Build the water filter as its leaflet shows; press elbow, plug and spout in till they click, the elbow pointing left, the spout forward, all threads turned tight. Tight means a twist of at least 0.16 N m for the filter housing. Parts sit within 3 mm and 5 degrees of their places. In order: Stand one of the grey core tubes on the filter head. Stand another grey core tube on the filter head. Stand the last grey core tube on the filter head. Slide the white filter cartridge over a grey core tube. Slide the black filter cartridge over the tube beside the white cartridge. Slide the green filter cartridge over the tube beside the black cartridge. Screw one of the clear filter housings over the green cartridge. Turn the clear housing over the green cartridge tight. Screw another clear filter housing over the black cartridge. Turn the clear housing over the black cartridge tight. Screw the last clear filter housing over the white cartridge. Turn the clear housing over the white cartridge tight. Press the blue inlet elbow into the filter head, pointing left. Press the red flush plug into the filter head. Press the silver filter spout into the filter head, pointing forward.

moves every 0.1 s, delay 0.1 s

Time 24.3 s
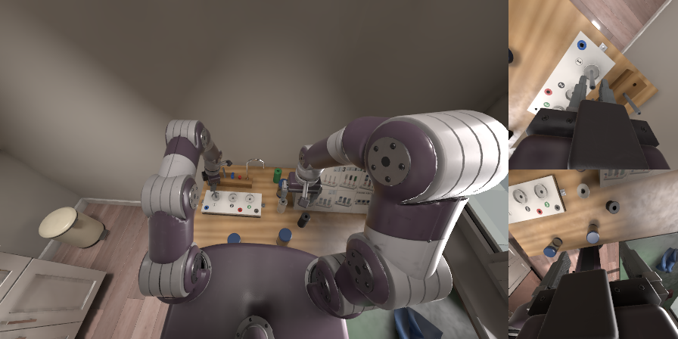C554 R539647324500600499600500494094e546536280 L446696365481598491457500590026e456580334

L500479528501513495500
L500485538502516494500
L499490542502518493500
L499495543502518493500
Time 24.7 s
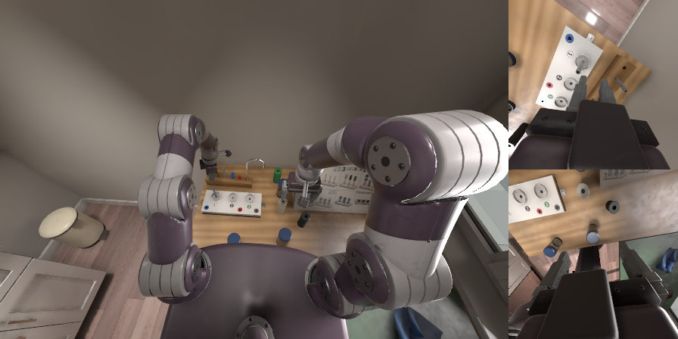C554 R539647324500600499600500494094e546536280 L446686379488599497477500597026e453577335

L500500542501517493500
L500506535501516493500
L500511524501513494500
L500514513501508497500
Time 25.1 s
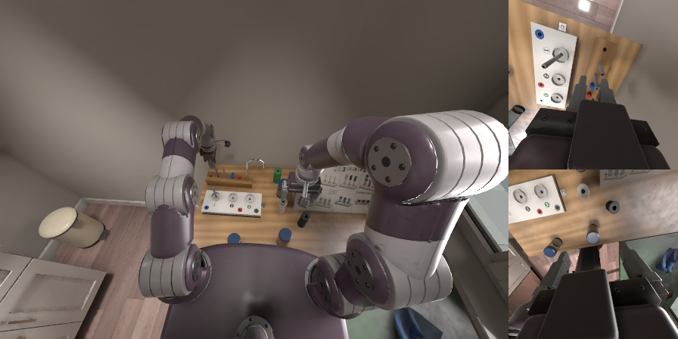C554 R539647324500600499600500494094e546536280 L446688395498600499502501600026e450590340

L501512505
L501509501501501500500
L501505499
L500503499
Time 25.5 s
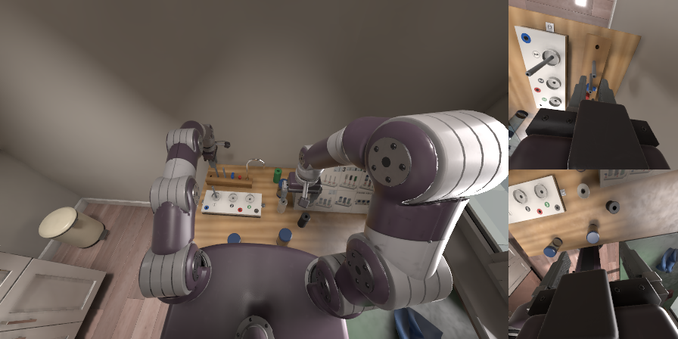C554 R539647324500600499600500494094e546536280 L446692398500600500507500600026e449594341

hold
L500500499
hold
hold
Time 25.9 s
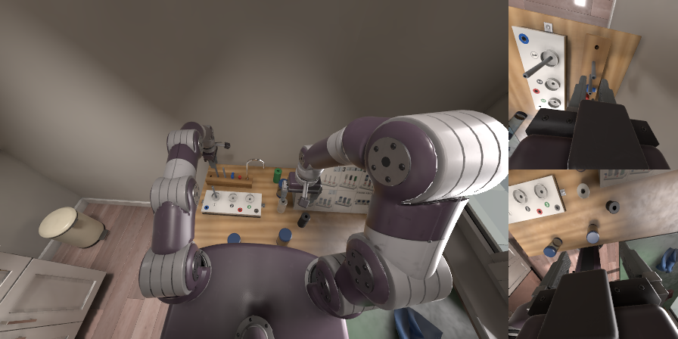C554 R539647324500600499600500494094e546536280 L446693398500600500507500600026e449595341

L501509499
L501520499
L500526499
L500526500
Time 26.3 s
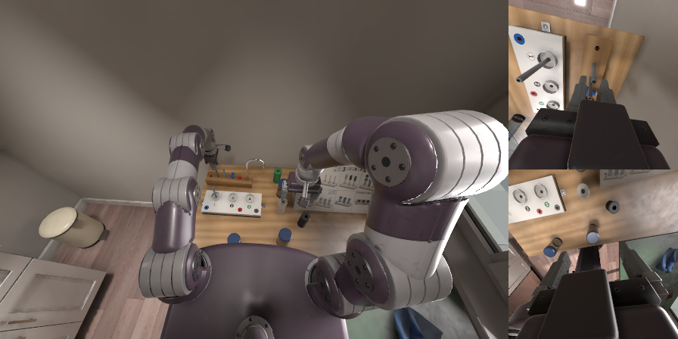C554 R539647324500600499600500494094e546536280 L446700398500600500507500600026e449601342

L500522499
L500515499
L500507499
hold
